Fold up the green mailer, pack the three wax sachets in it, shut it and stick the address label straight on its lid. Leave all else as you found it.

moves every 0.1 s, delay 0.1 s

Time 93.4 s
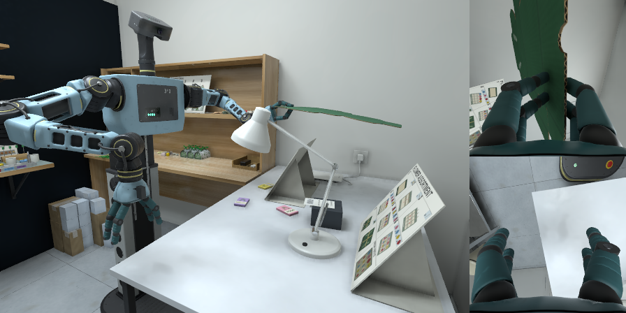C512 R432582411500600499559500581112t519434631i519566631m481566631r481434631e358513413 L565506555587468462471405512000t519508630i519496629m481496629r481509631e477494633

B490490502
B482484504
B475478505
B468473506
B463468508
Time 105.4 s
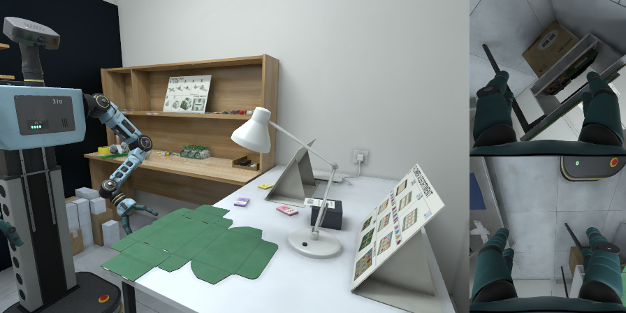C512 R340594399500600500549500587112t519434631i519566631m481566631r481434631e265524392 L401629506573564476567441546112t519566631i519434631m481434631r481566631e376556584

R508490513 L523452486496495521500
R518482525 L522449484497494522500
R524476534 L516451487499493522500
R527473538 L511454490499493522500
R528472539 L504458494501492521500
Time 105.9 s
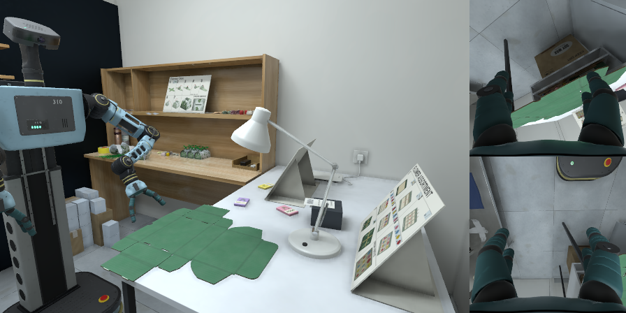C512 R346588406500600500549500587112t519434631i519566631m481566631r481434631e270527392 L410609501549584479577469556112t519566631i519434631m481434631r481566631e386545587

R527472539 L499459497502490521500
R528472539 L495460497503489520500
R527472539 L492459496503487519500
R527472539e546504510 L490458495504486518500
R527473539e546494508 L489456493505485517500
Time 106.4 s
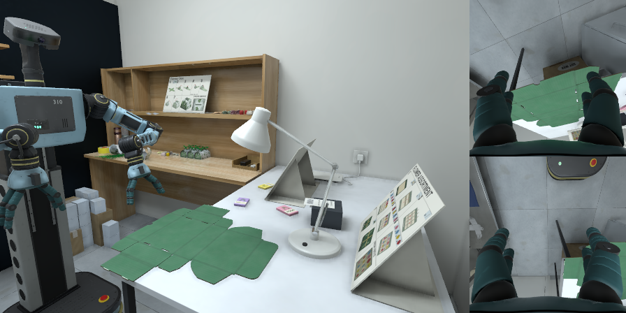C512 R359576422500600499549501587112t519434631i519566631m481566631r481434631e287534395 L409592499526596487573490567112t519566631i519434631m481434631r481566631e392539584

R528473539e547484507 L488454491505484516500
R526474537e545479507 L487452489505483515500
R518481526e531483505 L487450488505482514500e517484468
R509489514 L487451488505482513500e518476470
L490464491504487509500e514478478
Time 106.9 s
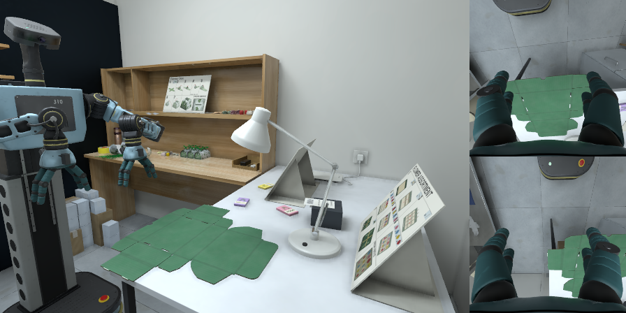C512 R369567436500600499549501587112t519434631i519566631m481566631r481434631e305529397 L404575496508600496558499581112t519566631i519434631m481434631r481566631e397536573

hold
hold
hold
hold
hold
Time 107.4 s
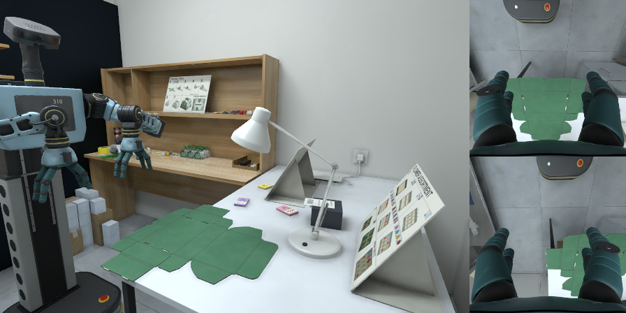C512 R370566437500600499549501587112t519434631i519566631m481566631r481434631e307528398 L401566494500600500549500587112t519566631i519434631m481434631r481566631e400530568

hold
hold
R498499501 L499500500
hold
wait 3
B505503500
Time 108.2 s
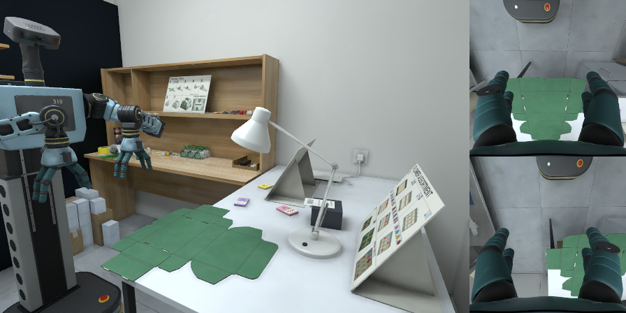C512 R370566437500600500549501587112t519434631i519566631m481566631r481434631e307528398 L402566494500600500549500587112t519566631i519434631m481434631r481566631e400530568

B514508500
B524513499
B533518499
B541523499
R501500501 B547526499
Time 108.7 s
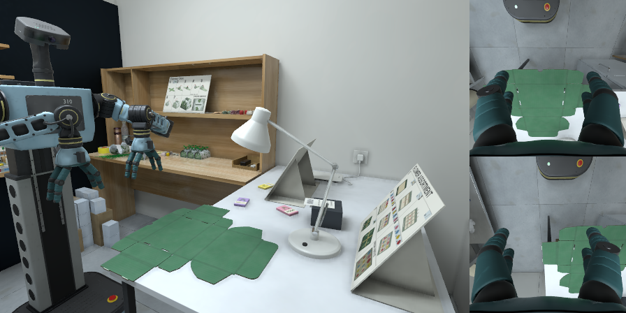C512 R383566437500600500549500587112t519434631i519566631m481566631r481434631e317528398 L415566493500600500549500587112t519566631i519434631m481434631r481566631e411530567

B550527499
B551528499
B551528498
B548526498
B543524499
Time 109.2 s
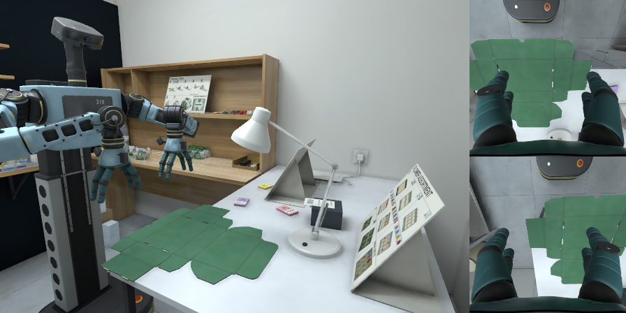C512 R411566436500600500549501587112t519434631i519566631m481566631r481434631e347528397 L443566493500600500549500587112t519566631i519434631m481434631r481566631e443530567

B537520500
B529516499
B520511499
B510505500
hold
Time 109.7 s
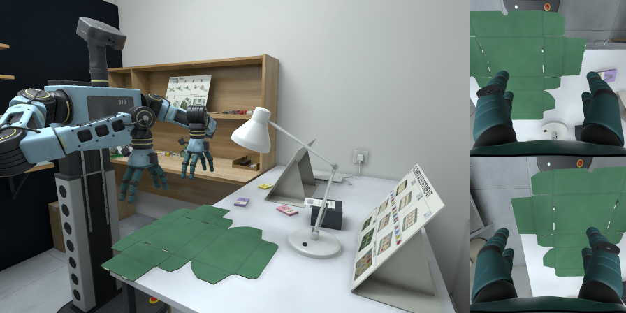C512 R432566436500600499550501587112t519434631i519566631m481566631r481434631e368528397 L465566492500600500549500587112t519566631i519434631m481434631r481566631e464530566

hold
hold
hold
hold
L500500500
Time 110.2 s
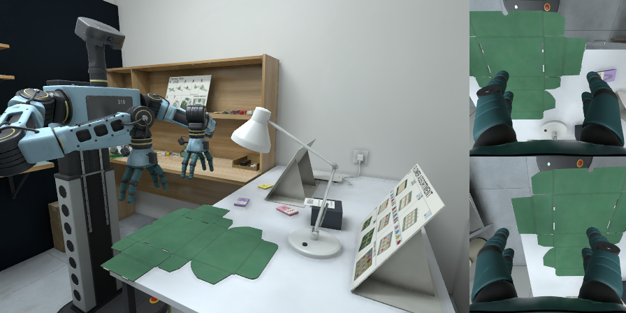C512 R432566436500600500550500587112t519434631i519566631m481566631r481434631e369528397 L465566492500600500549500587112t519566631i519434631m481434631r481566631e464530566

hold
hold
hold
hold
R504506494505500498500t500502500i500498500m500498500r500502500 L491518494e501499497
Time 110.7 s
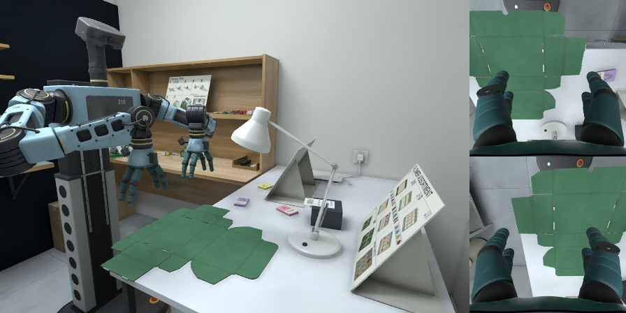C512 R432566436500600500550500587112t519434631i519566631m481566631r481434631e369528397 L465566492500600500549500587112t519566631i519434631m481434631r481566631e464530566

R507513488509500495500t500512500i500488500m500488500r500512500 L482537487e498506492
R510518482512500493500 L476550482500499500500e495515487
R510520480513500492500t500511500i500489500m500489500r500511500 L473554480e492521484
R511520479514500492500t500511499i500489499m500490499r500510499 L472556480
R511520479514500492500t500511500i500489500m500489500r500511500 L473556480499499500500
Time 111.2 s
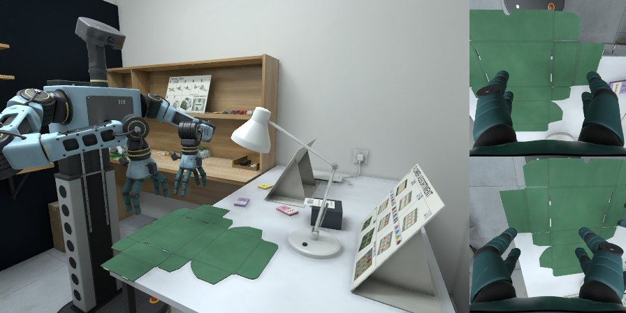C512 R436572430507599514549485586090t519447631i519554631m481554631r481447631e363530395 L457583486500600501549499587112t519566631i519434631m481434631r481566631e463534562

R512520480514500492500t500511500i500489500m500489500r500511500 L473556481
R512520480513500492500t500505500i500490500m500489500r500511500 L474555482
R512520480513500492500t500505500i500496500m500496500r500504500 L481550487
R511521480513500492500i500496500m500496500r500504500 L489542493e485519492
R511521480513500491500t500506500i500493500m500493500r500507500 L496533498
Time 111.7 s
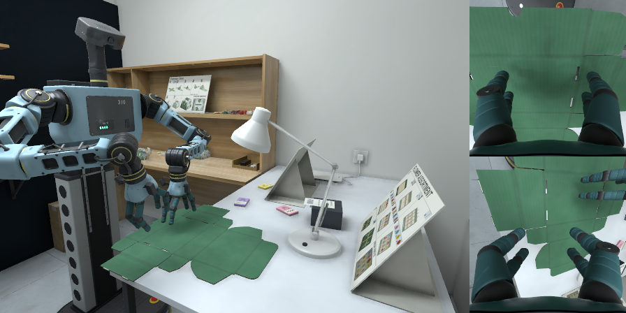C512 R441580422518593533546462581065t519460631i519541631m481541631r481460631e356533395 L447605478500600501548500588112t519566631i519434631m481434631r481566631e457544554

R511521481513500492500t500502500i500497500m500498500r500502500 L498526501
R512520481513501492500t500506499i500492499m500492499r500508499 L499517502
R512521481513501492500t500499500i500501500m500501500r500499500
R512522481514500492500
R512521481513500493500 Li500501500
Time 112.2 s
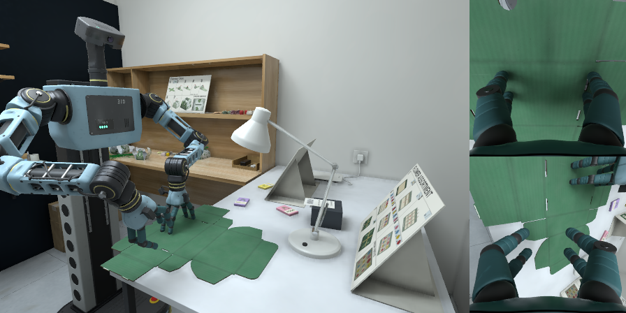C512 R446589414528582551540442571055t519464631i519535631m481535631r481465631e355537397 L447612478500600500548500588112t519567631i519433631m481434631r481567631e454548554

R509514487509500495500r500498500 L500506501t500498501r500498501
R505507494
Lm500501501
L501506502r500497501
hold
Lt500497500r500497501
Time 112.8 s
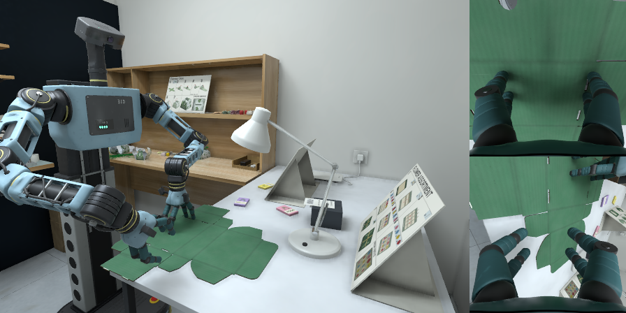C512 R449593409532574559536433565059t519462631i519537631m481537631r481462631e359541400 L447612478500600500548500588112t519567631i519434631m481434631r481567631e454548554

Lt500497500
Lt500497501r500497502
L500506501
Li500502501r500496502
R501500501 Lm500502500
hold
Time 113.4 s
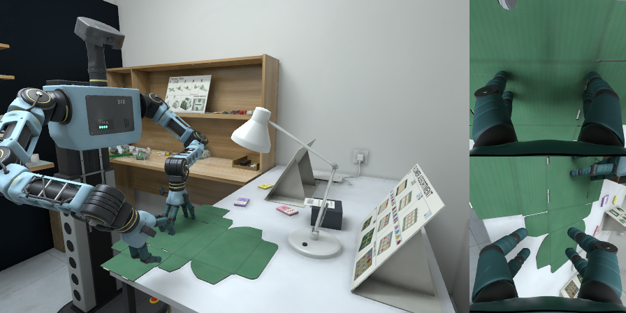C512 R449593409532574558536433565059t519462631i519537631m481537631r481462631e359541400 L447612478500600500548500588112t519566631i519433631m481433631r481567631e454548554

Lr500496501
hold
Lt500497502i500502501
Lm500502501r500495502
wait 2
R502507503 L500508502497500495500i500503501
R504515506 L499509502495500490500t500496501
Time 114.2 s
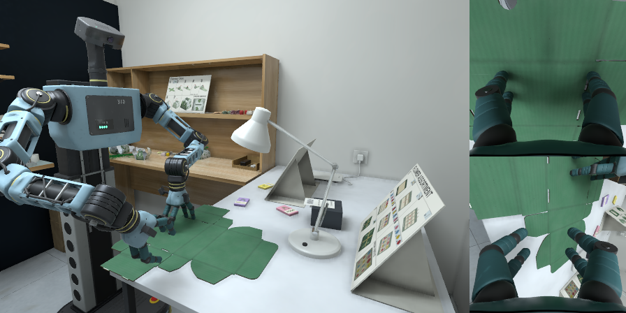C512 R449594410532574558536433565059t519462631i519537631m481537631r481462631e360541400 L447612478500600500548500588112t519566631i519433631m481434631r481567631e454548553

R505521508 L498509503492499486500
R506523508 L498509503492499485500r500495502
R506524508 L499509502492500486500m500503502
R505523508500499500500 L500508502494500488500
R504517505 L500508501496500493500r500494502
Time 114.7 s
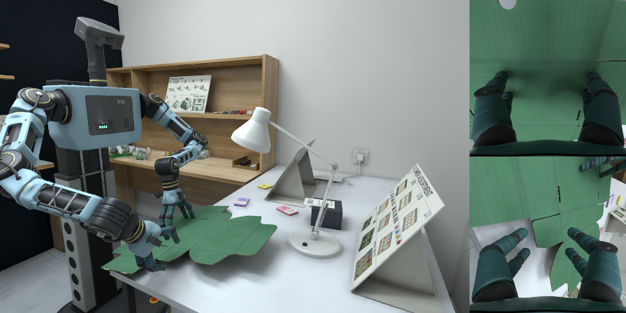C512 R451602412532574559536433565059t519462631i519537631m481537631r481462631e363543403 L446613478520597489548500588112t519566631i519433631m481433631r481567631e453549557

R503509504 Li500504502
R505503508 L502508500499500499500
R507501514
R510501519
R510501520 Lm500503501
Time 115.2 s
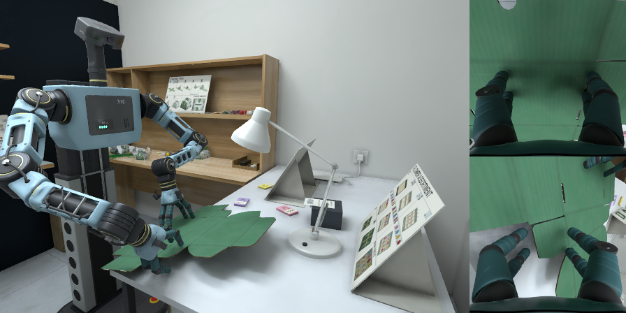C512 R453606416532574559536433565059t519462631i519537631m481537631r481462631e366545406 L446613478524596486548500588112t519566631i519433631m481434631r481566631e453549559

R508501515 L503508500503499505500
R505500508 L504508500506500510500
L504507499508500514500m500504501
R501499501499500500500 L504508499508500516500i500505502
R501495502497500501500 L503508500508499515500
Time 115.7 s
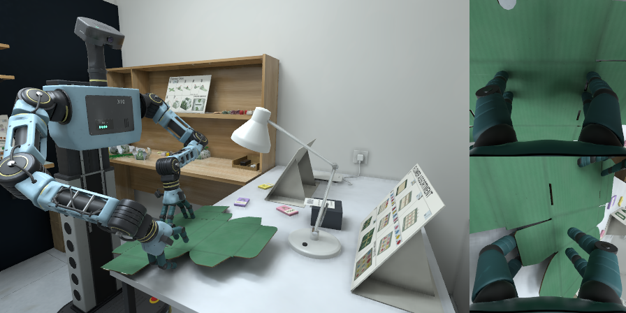C512 R456606421532574559536433565059t519462631i519537631m481537631r481462631e367546407 L446613478514599493548500588112t519566631i519433631m481433631r481566631e453549557

R502491504496500502500 L503508500506499512500
R504487507495500503500 L502508500504500508500
R505486509494500503500e503491494
R506485512493500504500 Lm500504502r500493503
R508485515492500504500
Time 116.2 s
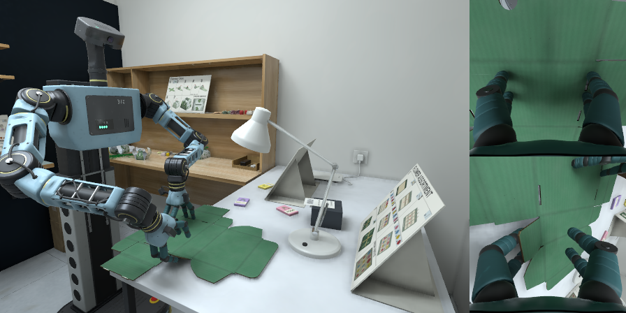C512 R457602422530578554538438569059t519462631i519537631m481537631r481462631e367544406 L447613478501600499548500588112t519566631i519434631m481434631r481567631e454548554

R510486518491500505500
R511488521491500505500 Li500505501
R512491524490500505500 Lt499496501m500504502
R514495526490500505500
R514500528490500505500 Lr500492503
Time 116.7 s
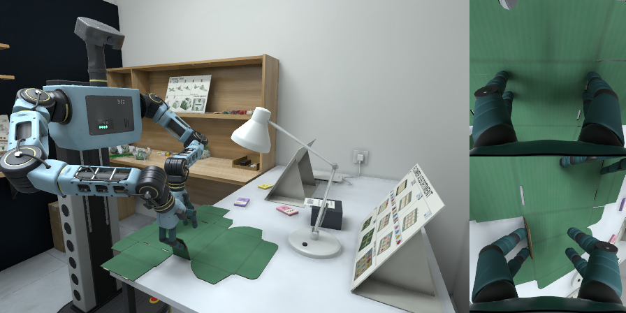C512 R461597431523587543542451577060t519462631i519537631m481538631r481461631e372541406 L447612478501600500548500588112t518566631i519434631m481434631r481567631e454548554

R515504527489500505500
R514508526490500505500 Lt500496502m500505501
R513512524490500505500
R510515521491500505500r500501500 Li500505502
R509517518491500504500 Lr500492503
